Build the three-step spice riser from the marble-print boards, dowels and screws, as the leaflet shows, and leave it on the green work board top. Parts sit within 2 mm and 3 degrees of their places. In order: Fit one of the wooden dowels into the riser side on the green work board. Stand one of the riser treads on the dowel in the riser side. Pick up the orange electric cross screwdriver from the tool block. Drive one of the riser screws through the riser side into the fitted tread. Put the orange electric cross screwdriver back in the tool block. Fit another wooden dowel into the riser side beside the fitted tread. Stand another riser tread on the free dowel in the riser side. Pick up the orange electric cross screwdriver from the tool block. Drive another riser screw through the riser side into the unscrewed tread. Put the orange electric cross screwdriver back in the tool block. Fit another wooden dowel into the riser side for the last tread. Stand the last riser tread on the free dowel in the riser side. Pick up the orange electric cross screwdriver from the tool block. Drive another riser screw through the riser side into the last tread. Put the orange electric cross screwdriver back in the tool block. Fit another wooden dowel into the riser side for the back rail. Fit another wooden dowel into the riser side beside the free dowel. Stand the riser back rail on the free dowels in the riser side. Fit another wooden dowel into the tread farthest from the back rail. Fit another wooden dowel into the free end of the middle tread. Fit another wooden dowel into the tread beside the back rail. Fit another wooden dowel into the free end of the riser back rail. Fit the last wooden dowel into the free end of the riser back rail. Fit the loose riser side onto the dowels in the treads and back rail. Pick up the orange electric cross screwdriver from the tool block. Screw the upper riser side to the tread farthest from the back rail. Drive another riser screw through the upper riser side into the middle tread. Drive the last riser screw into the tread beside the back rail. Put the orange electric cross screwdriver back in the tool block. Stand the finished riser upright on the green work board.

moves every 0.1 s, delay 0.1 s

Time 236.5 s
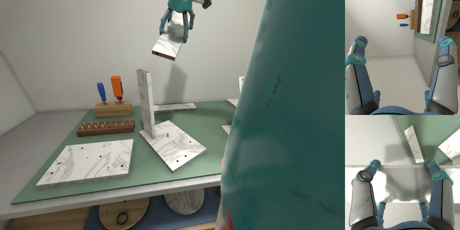C530 R504491404489579560412521457116t500435624i564500624m500564624r436500624e579448348 L396555241485501599568572509126t500586615i586500615m500414615r414500615e410509131 E441530

R501466522525491494500t499540499i432509482m495425476r575508475
R502463519525492492500t499540499i432509482m495425476r575508475
R503460519527492491500t499540499i432509482m495425476r575508475
R502460518527493490500t499540499i432509482m495425476r575508475
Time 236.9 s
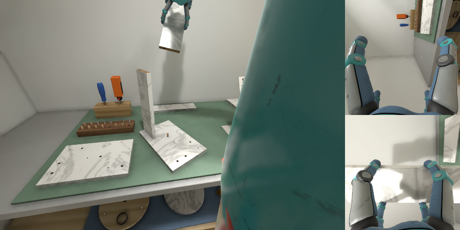C530 R504476416485552584421545458116t500435624i564500624m500564624r436500624e581447346 L396555241485501599568572509126t500586615i586500615m500414615r414500615e410509131 E441530

R502460517527494489500t499540499i433509482m495425476r575508475
R502460513527495488500t499540499i433509482m495425476r575508475
R502461508527495486500t499540499i433509482m495424476r575508475
R501461502527496484500t499540499i433509482m495424476r575508475
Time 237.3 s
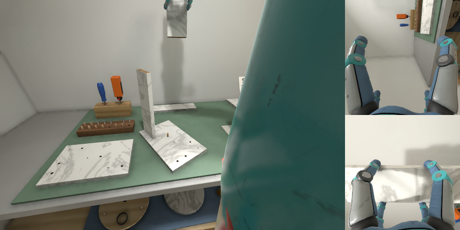C530 R504459423482518597434571474116t500435624i564500624m500564624r436500624e582446345 L396555241485501599568572509126t500586615i586500615m500414615r414500615e410509131 E441530

R500463497527497484500t499540499i433509482m495424476r575508475
R500465495527498484500t499540499i433510482m495424476r575508475
R500467494526500484500t499540499i433510482m495424476r575509475
R500468492526501484500t499540499i433510482m495424476r575509475
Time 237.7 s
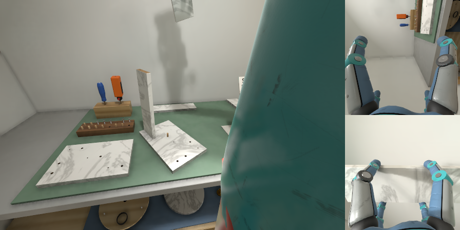C530 R504443423477483596455589504116t500435624i564500624m500564624r437500624e584445344 L396555241485501599568572509126t500586615i586500615m500414615r414500615e410509131 E441530

R499468488527501484500t499540499i433510482m495424476r575509475
R497473483527502484500t499539499i433510482m495424476r575509475
R496476479527502484500t499539499i433510482m495424476r575509475
R496480478527502485500t499539499i433510482m495424476r575509475
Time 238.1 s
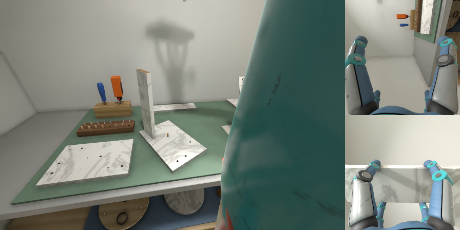C530 R503430418470454584477588541116t500435624i564500624m500564624r437500624e584444343 L396555241485501599568572509126t500586615i586500615m500414615r414500615e409509131 E441530

R495482477527503486500t499539499i433510482m495424476r575509475
R495484475527504487500t499539499i433510482m495424475r575509474
R495485473528504488500t499539499i433510482m495424475r575509474
R494491469529503488500t499539499i433510482m495424475r575509474
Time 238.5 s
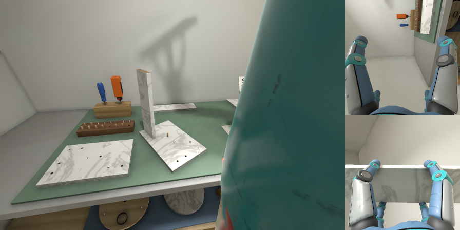C530 R501422408461432562497568573116t500435624i564500624m500564624r437500624e585443342 L396555241485501599568572509126t500586615i586500615m500414615r414500615e409509131 E441530

R494497466529502489500t499539499i433510482m495424475r575509474
R494503464528500490500t499539499i433510482m495424475r575509474
R494506462529499491500t499539499i433510482m495424475r575509474
R494508461529499492500t499539499i433510482m495424475r575509474
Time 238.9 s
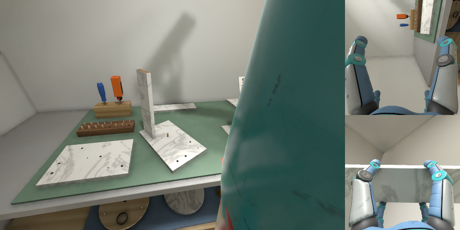C530 R498421393450419530508531595116t500435624i564500624m500564624r437500624e585442342 L396555241485501599568572509126t500586615i586500615m500414615r414500615e409509131 E441530

R495510461529499493500t499539499i433510482m495424475r575509474
R497514464527497495500t499539499i433510482m495424475r575509474
R500519466525495496500t499539499i433510482m495424475r575509474
R503525466525493495500t499539499i433510482m495424475r575509474
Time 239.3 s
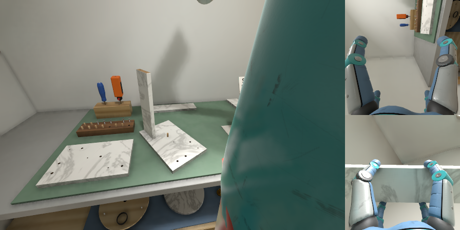C530 R495426376441419494507488599116t500434624i564500624m500564624r437500624e584443342 L396555241486501599568572509126t500586615i586500615m500414615r414500615e409509131 E441530

R506530465525491495500t499539499i433510482m495424475r575509474
R507533464525490496500t499539499i433510482m495424475r575509474
R507534465524490497500t499539499i433510482m495424475r575509474
R508535468522489497500t499539500i433510483m495424476r575509475
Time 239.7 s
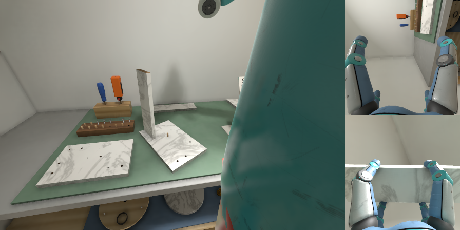C530 R497440360439432459494453588116t500434624i564500624m500564624r437500624e584445344 L396555241486501599568572509126t500586615i586500615m500414615r414500615e409509131 E441530

R511536472520488496500t499539500i433510483m495424476r575509475
R516540477518487496500t499539500i434510483m495424476r575509475
R519544481516486495500t499539500i434511483m495424476r575509475
R520547485514486494500t499539500i434511483m495424476r575509475
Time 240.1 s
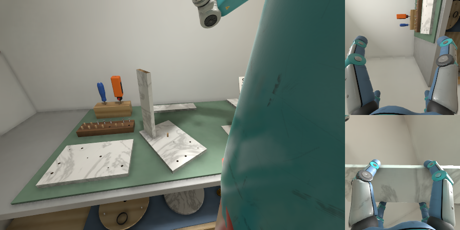C530 R502457347446452431477429567117t500434624i564500624m500564624r437500624e583448346 L396555241486501599568572509126t500586615i586500615m500414615r414500615e410509131 E441530

R519548489512488494500t499539500i434511483m495424476r575509475
R514548498508492493500t499539500i434511483m495424475r575509475
R507548508504497493500t499539500i434511483m495424475r575509475
R500549518499503492500t499538500i434511483m495424475r575509475e489529512
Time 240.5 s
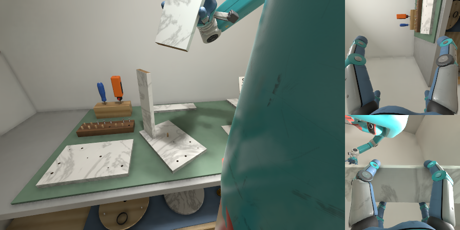C530 R510479343456470415460422549117t500434624i564500624m500564624r437500624e581455349 L396555241486501599568572509126t500586615i586500615m500414615r414500615e409509131 E441530

R495549523497506492500t499538500i434511483m495424475r575509475
R493548524498507492500t499538500i434511483m495424475r575509475
R493546523499508493500t499538500i434511483m495424475r575509475
R492547523500509493500t499538500i434511483m495424475r575509475
